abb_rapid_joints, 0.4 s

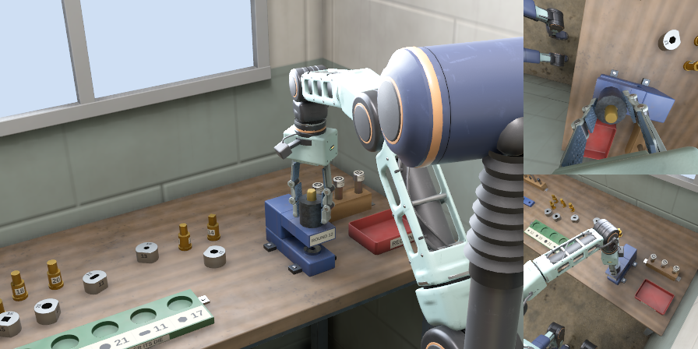R joints 14 35 -8 70 4 75 47, 581 -188 139, 1 -1 -100, 93 38 1, 53. Torso joints 270. Base. Camera -434 692 862, 73 -54 -43, -61 -79 -4
MoveAbsJ [13.9,34.6,-7.9,70.0,4.2,75.0,46.5], vmax, fine, tool0;
g_MoveTo 52.9;
Set_torso [269.9];
Set_base [0.0,0.0,0.0];

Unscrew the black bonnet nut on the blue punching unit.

MoveAbsJ [20.1,35.1,2.4,68.9,-2.0,75.9,-2.5], vmax, fine, tool0;
g_MoveTo 41.8;
Set_base [-0.1,0.0,0.0];
